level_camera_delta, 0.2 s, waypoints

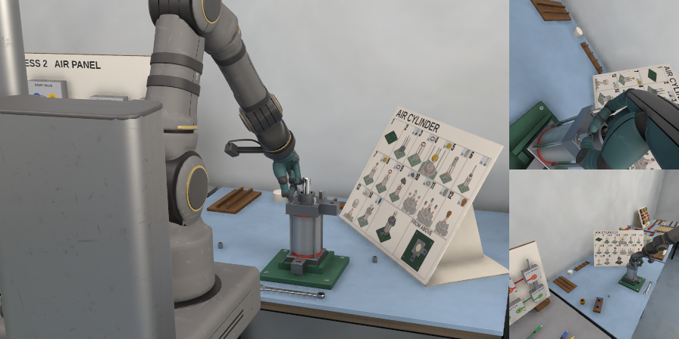R 63 455 1398, 16 99 -7, 38 1 92, 4, tips 15 26 92, 16 47 93, 6 38 52. Base. Camera 1414, -1 27 96, 100 2 0

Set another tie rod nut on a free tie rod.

R502492503500479500503t500498499i499505500m500500501 B500500500
